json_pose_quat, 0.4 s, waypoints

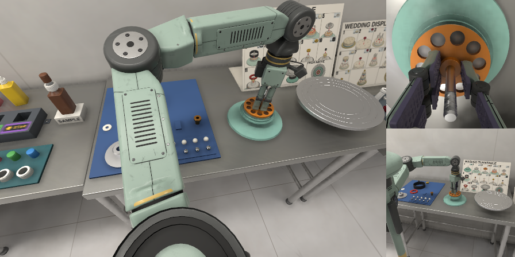R 636 -314 86, 0 0 -100, 91 -41 0, 24. Base. Head -10 50. Camera 232 -13 486, 63 -11 -77, -17 -99 0
{"arm": {"position": [0.636, -0.314, 0.086], "rotation": [0.001, -0.840, -0.543, 0.000], "gripper": 0.024}, "base": [0.000, 0.000, 0.000], "head": [-0.173, 0.874]}

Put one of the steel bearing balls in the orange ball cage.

{"arm": {"position": [0.636, -0.314, 0.085], "rotation": [0.002, -0.841, -0.541, -0.002], "gripper": 0.034}, "head": [-0.172, 0.872]}
